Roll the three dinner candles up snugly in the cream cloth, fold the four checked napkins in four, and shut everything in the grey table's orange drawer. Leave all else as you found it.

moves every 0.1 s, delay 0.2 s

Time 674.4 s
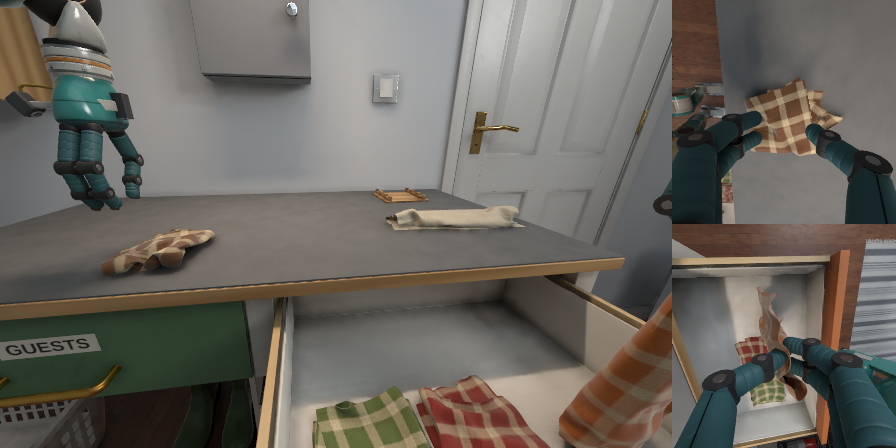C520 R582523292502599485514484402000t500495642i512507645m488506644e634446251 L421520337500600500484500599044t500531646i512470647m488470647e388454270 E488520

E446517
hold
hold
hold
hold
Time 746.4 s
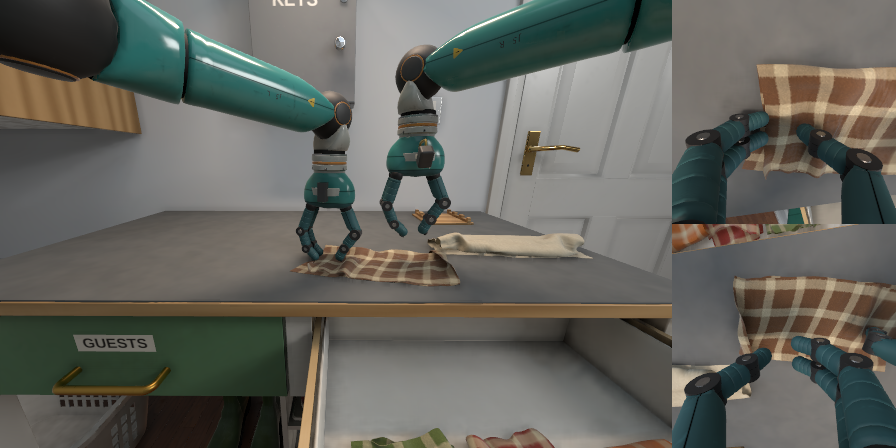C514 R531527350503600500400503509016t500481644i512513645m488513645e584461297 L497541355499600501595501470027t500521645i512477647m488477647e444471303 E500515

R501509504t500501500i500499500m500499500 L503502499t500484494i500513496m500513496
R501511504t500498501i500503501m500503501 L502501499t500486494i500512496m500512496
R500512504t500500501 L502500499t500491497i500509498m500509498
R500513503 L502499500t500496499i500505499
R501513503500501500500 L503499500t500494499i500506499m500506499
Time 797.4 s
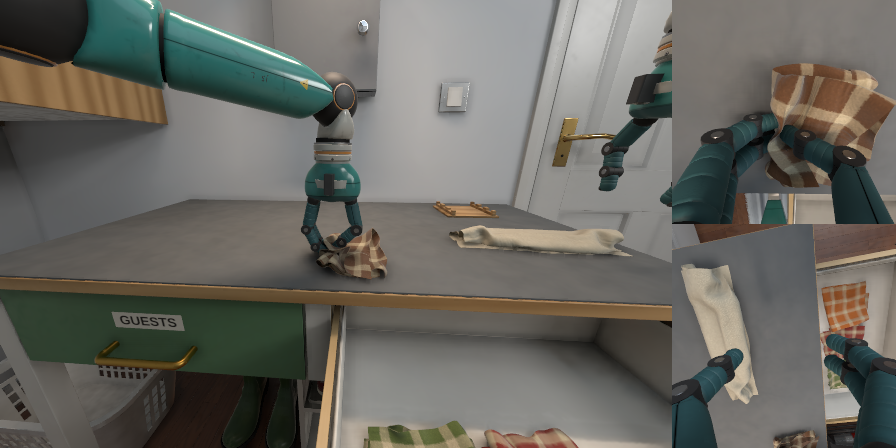C518 R602513332500600500481500402084t500449646i512550646m488550646e627454260 L499542348499600500599501487000t500504641i512490645m488492644e437471308 E504517

Li500516493m500514494
L501502500
Lt500486492i500517492
Lt500485492m500515493
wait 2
L501499500i500518492
L501496499
L502493500
L502489500m500515493
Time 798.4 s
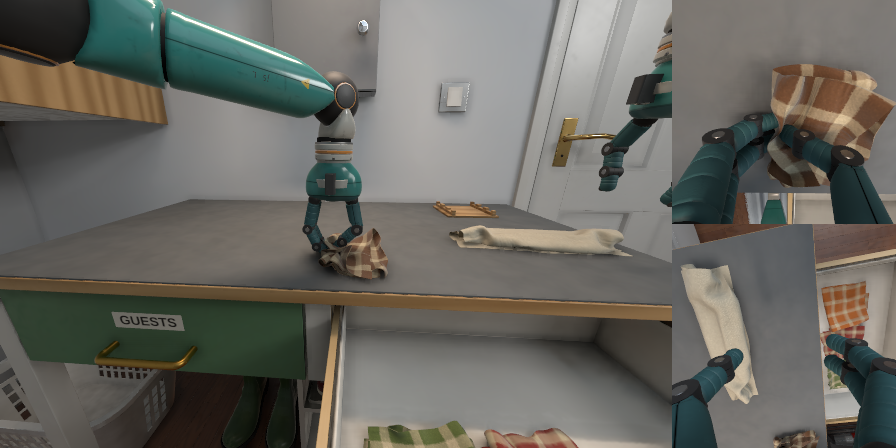C518 R602513332500600500481500402084t500449646i512550646m488550646e627454260 L499542348499600500599501487000t500504641i512490646m488492645e438471308 E504517

L504485499
L507481499m500515493
L509480498t500484491i500518491
L509482498
L505489499
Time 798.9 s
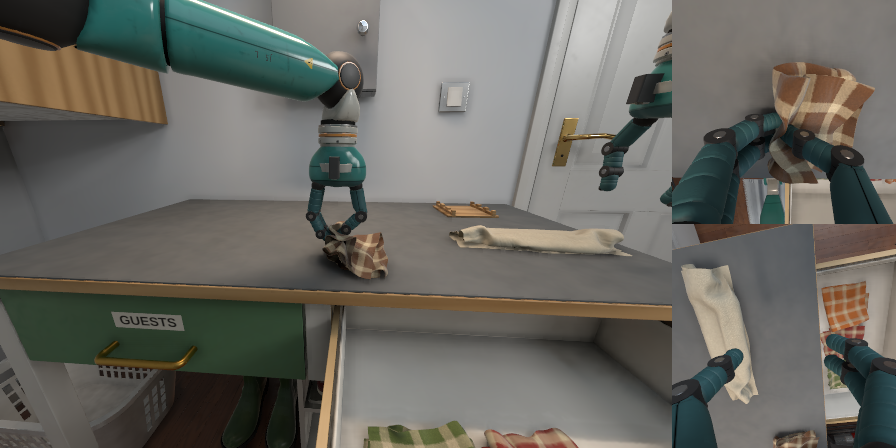C518 R602513332500600500482500402084t500449646i512550646m488550646e627454260 L501535348499600500599501487000t500504642i512491646m488493645e439468308 E504517

L502496500
hold
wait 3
L505495499
L511489498
L514485497
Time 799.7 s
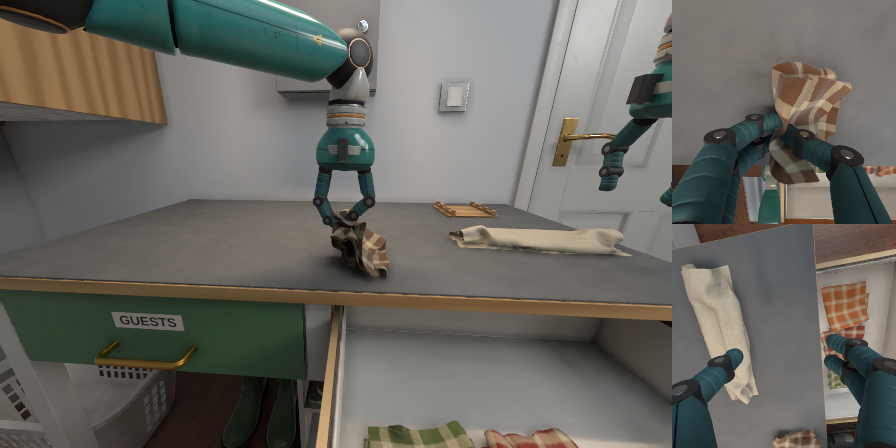C518 R602513332500600500482500402084t500449646i512550646m488550646e627454260 L503530347499600500599501487000t500504642i512491646m488493645e441465308 E504517

L514485497
L512487497500498500500
L510488497500495500500
L509489498500491500500
L508489498500489499500
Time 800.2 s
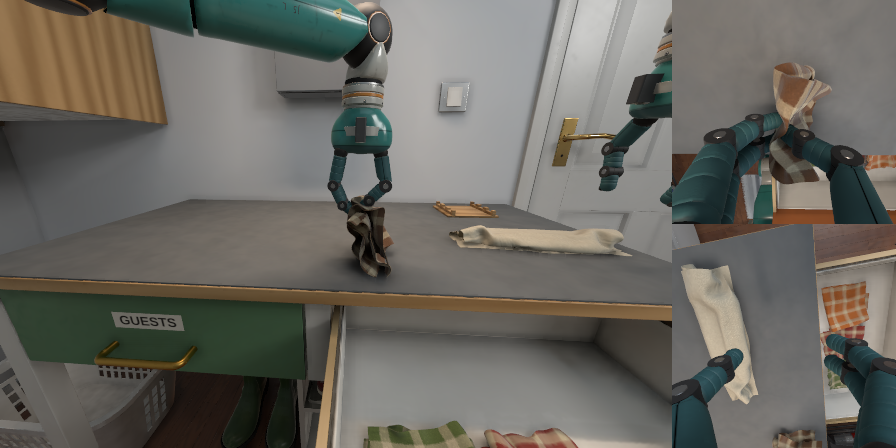C518 R602513332500600500481500402084t500449646i512550646m488550646e626454260 L509524346499600500599501487000t500504642i512491646m488493645e446462307 E504517

L507491498500490499500e503491498
L505493498500492499500
hold
L501499499500499500500m500516492
L500500500
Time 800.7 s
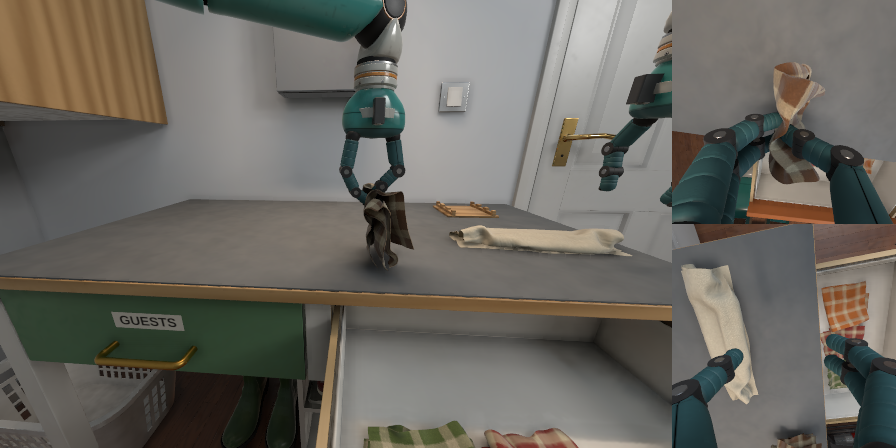C518 R602513332500600500482500402084t500449646i512550646m488550646e627454260 L514518345500600500600500505000t500504642i512491646m488493645e449458307 E504517

hold
hold
hold
hold
hold
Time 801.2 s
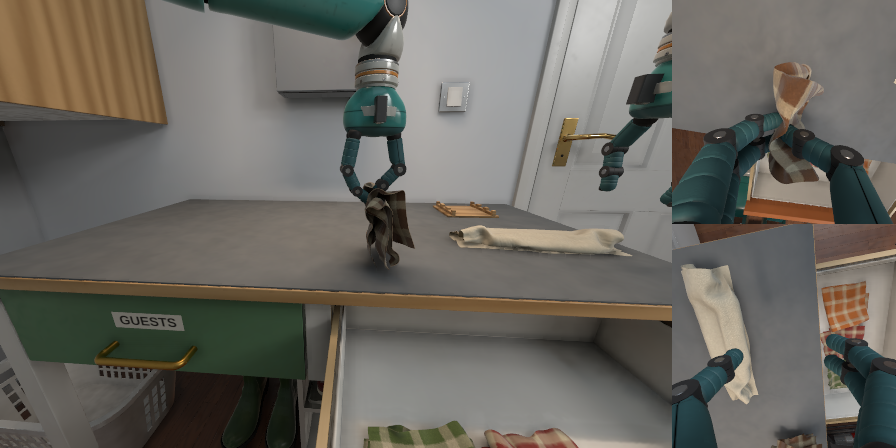C518 R602513332500600500482500402084t500449646i512550646m488550646e627454260 L514518345500600500600500506000t500504642i512491646m488493645e449458307 E504517

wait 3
L501499497500496500500
L502497493500491500500
L503496491500489500500
L504496490500487500500
L504496489500486500500
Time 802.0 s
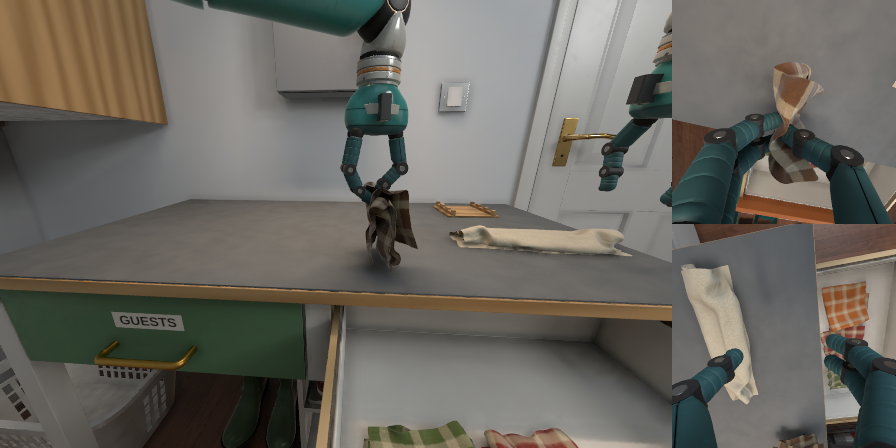C518 R602513332500600500481500402084t500449646i512550646m488550646e627454260 L515517343500600500599500514000t500504642i512491646m488493645e449457307 E504517

L504495488500485500500
L504495488500484500500
L505496487500483500500
L505496486500483500500
L505496485499483500500
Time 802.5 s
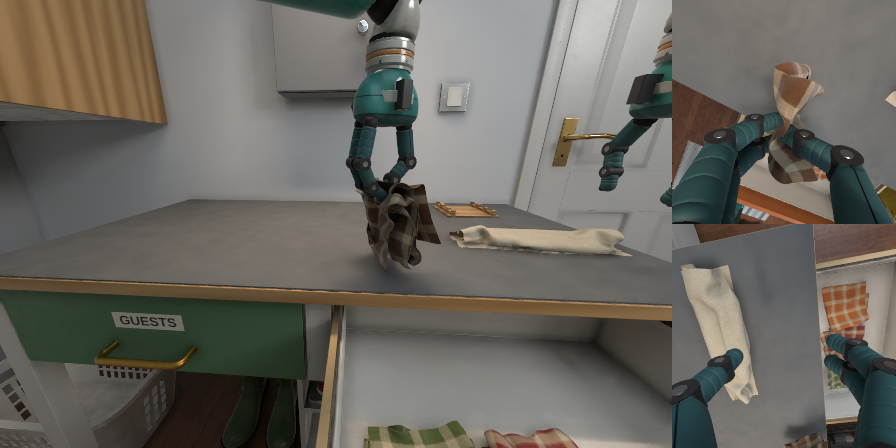C518 R602513332500600500481500402084t500449646i512550646m488550646e627454260 L517515337500600500591500541000t500504642i512491646m488493645e448455306 E504517

L504497485499484500500
L504499485500484500500
L504500484500484500500
L504500482500484500500
L504501481500484500500
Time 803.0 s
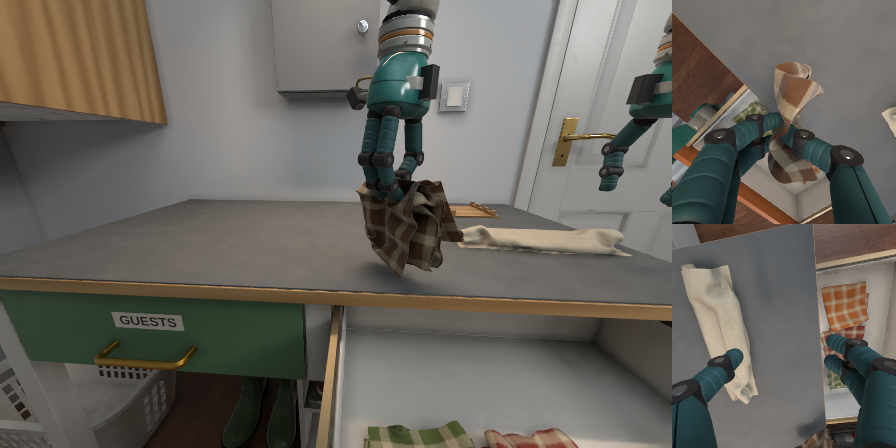C518 R602513332500600500481500402084t500449646i512550646m488550646e627454260 L519513329500600500576500565000t500504642i512491646m488493645e448453306 E504517

L505501478500484499500
L505502477500483499500
L504502477499483500500
L504502477499484500500
L504503478500484500500
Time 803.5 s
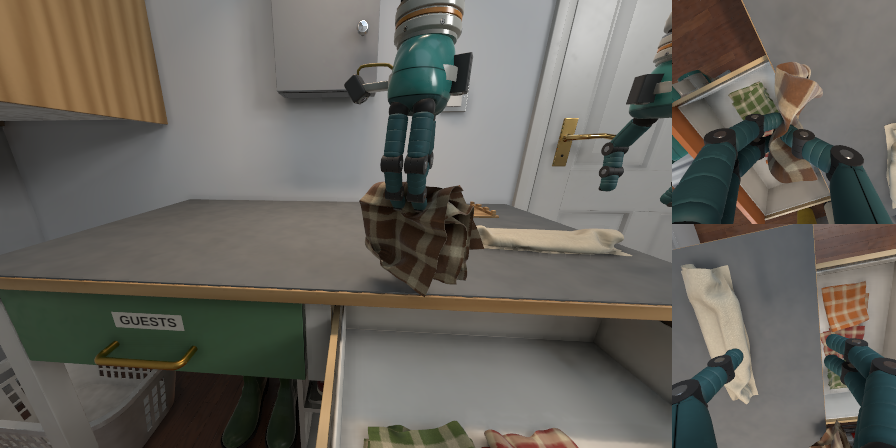C518 R602513332500600500482500402084t500449646i512550646m488550646e627454260 L522514317500600500550500587000t500504642i512491646m488493645e448451306 E504517

L503503480500485500500
L503504483500487500500
L503504486499489500500
L503506489500490500500
L503511492501492500500
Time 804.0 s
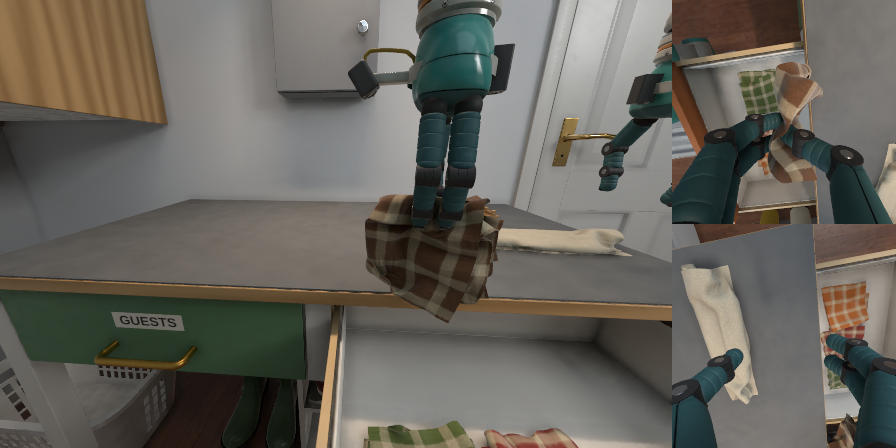C518 R602513332500600500482500402084t500449646i512550646m488550646e627454260 L524516306500600500525500597000t500503642i512491646m488493645e449450305 E504517

L503517495503493499500
L503525496505493499500
L502532497507494499500
L501533497507496499500
L501532498507497499500e508509500
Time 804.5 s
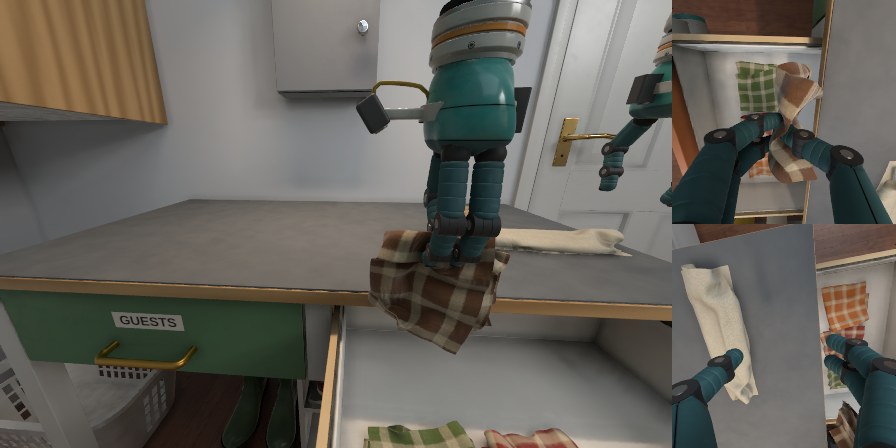C518 R602513332500600500481500402084t500449646i512550646m488550646e627454260 L525525303500600506510494599000t500503642i512491646m488493645e451453306 E504517

L501528501507499499500
L501525503507500499500
L500524507506500500500
L500523510506500500500
L501521511506500499500
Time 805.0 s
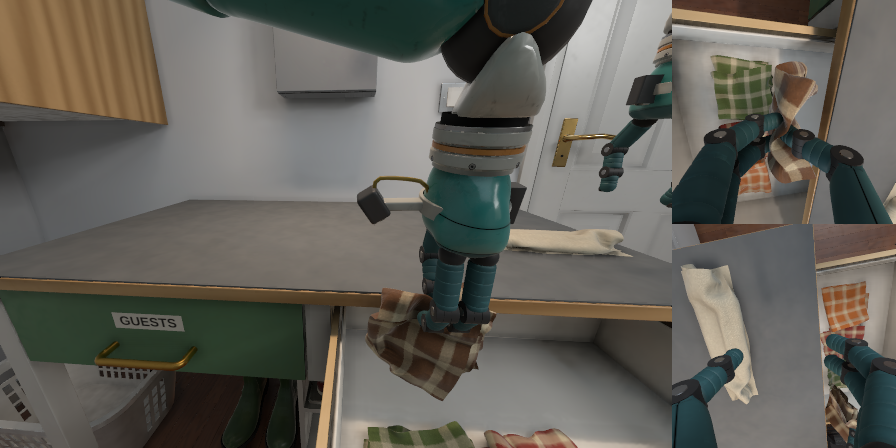C518 R602513332500600500481500402084t500449646i512550646m488550646e626454260 L525541303501598519507481598000t500503642i512491646m488493645e455459306 E504517

L501519510506500499500
L501515509505500500500
L500512507503500500500
L500507504
hold
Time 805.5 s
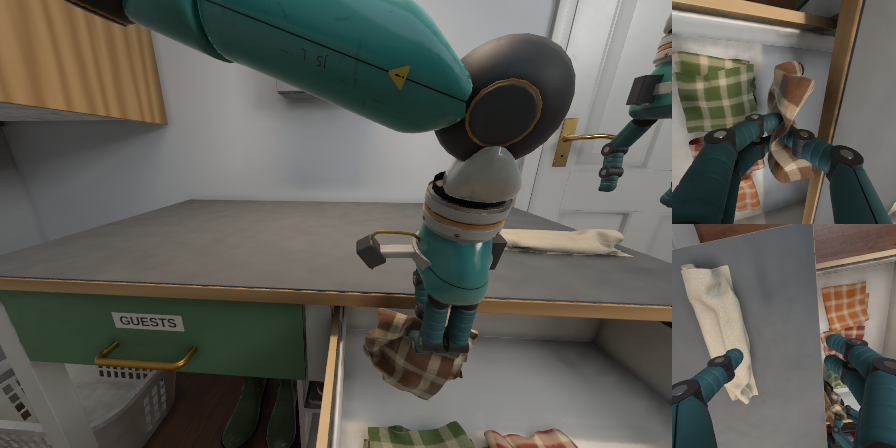C518 R602513332500600500482500402084t500449646i512550646m488550646e627454260 L526551309502596528507472596000t500503642i512491646m488493645e457465306 E504517

L500500500501500500500
hold
hold
E499501
E484516
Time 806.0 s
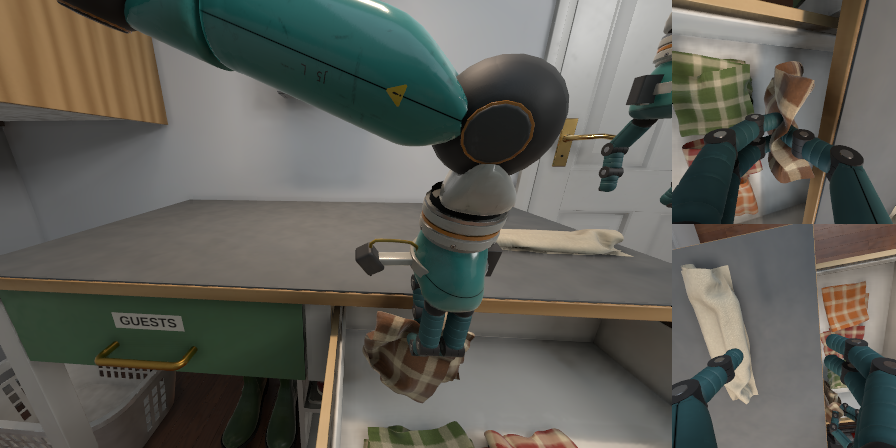C518 R602513332500600500482500402084t500449646i512550646m488550646e626454260 L526553309502596529507471595000t500503642i512491646m488493645e458466306 E504517

E459543
E433571
E420583
E430573
E455547
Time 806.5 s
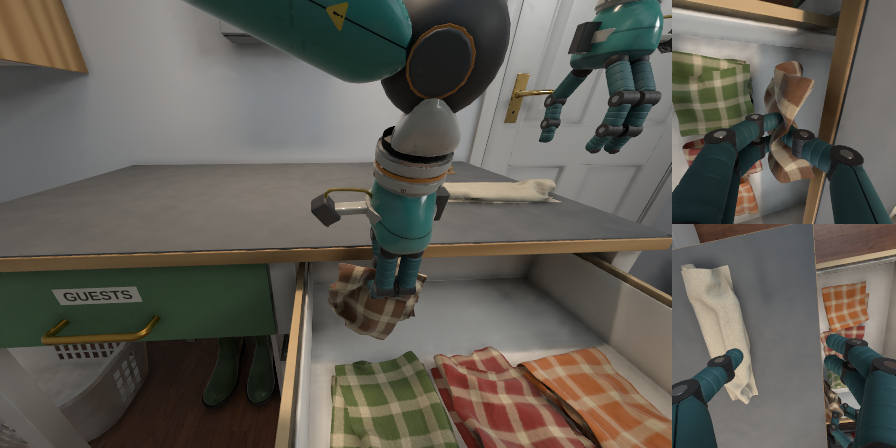C525 R588512345500600500495500400084t500449646i512550646m488550646e622453277 L516551312498596529494471595000t500503642i512491646m488493645e449465299 E494528

hold
hold
hold
hold
hold
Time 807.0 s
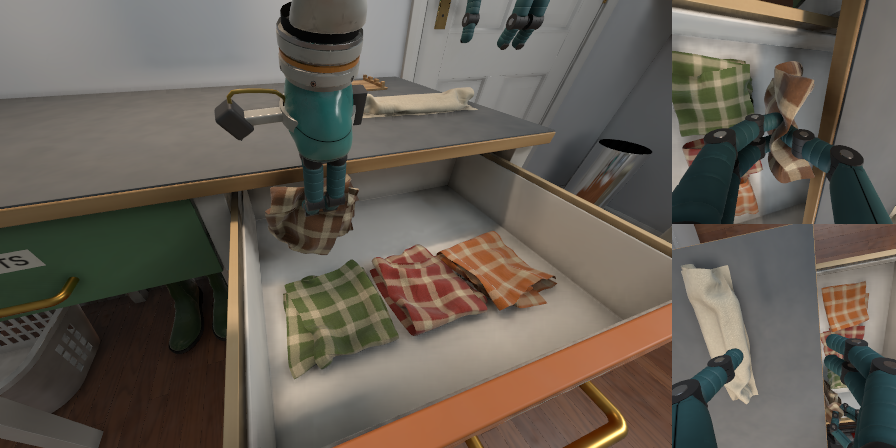C540 R555502362500600500519500402084t500449646i512550646m488550646e605443304 L493542313491596528471471591000t500503642i512491646m488493645e431455284 E482540

hold
L500504500
L501508499
L501511498
L501513497
L502513494
L503511491499500499500
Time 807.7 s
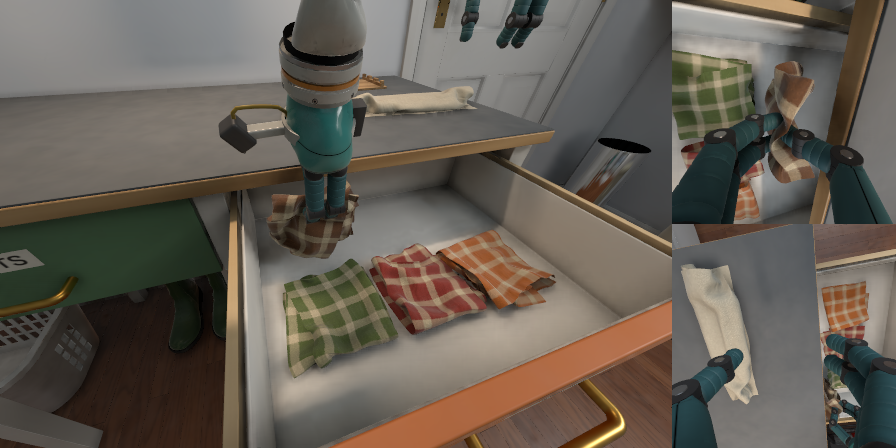C540 R555502362500600500520500402084t500449646i512550646m488550646e605443304 L493545312491596528471471591000t500503642i512491646m488493645e432457284 E482540

L503510489
L504511487499500500500e504505501
L505511486499500500500e506505501
L505511486e505507500
L504512487e505508500
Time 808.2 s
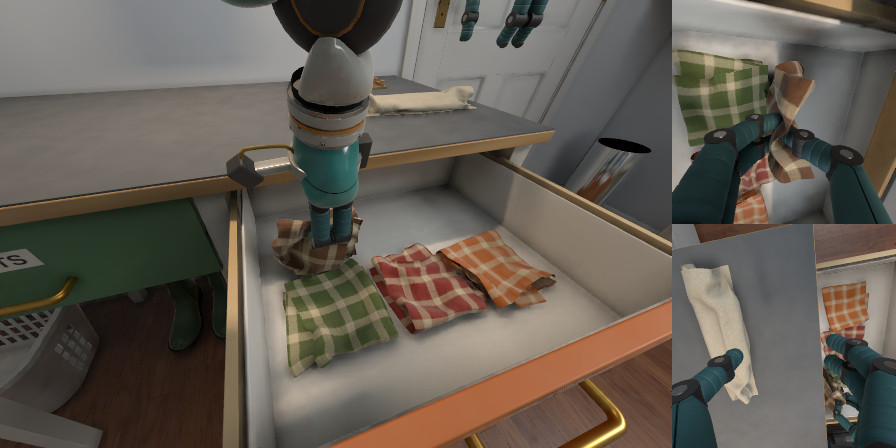C540 R556503364500600500519500402084t500449646i512550646m488550646e605444306 L496552309491596526471472592000t500503642i512491646m488493645e434462287 E482540

L504513487
L505513486
L504512486
L504513486499500499500
L505513487498500499500
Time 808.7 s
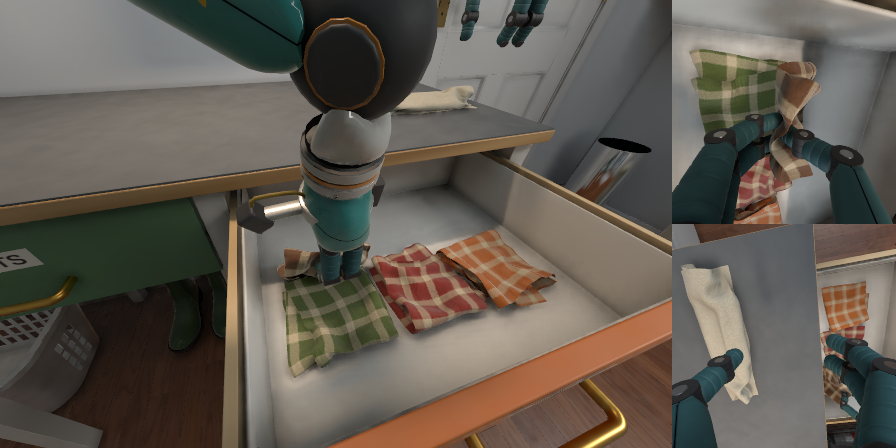C540 R556503364500600500519500402084t500449646i512550646m488550646e605444306 L498558302491596526471472592000t500503642i512491646m488493645e437466287 E482540

L504513488
L504513490498500500500
L503512490497500499500
L502512491497500499500
L502511493497500499500
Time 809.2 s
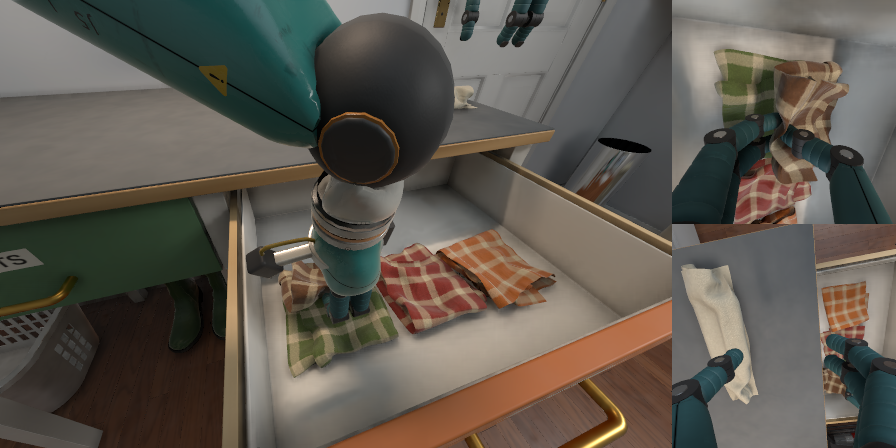C540 R556503364500600500519500402084t500449646i512550646m488550646e605444306 L500566294492597523471476592000t500503642i512491646m488493645e439472286 E482540

L502510495496500498500
L502508496496500498500
L501507497495500499500m500515493
L502507494494500498500t500491495i500512494m500510495e500503499
L503506492493500497500t500503501i500502499m500500499
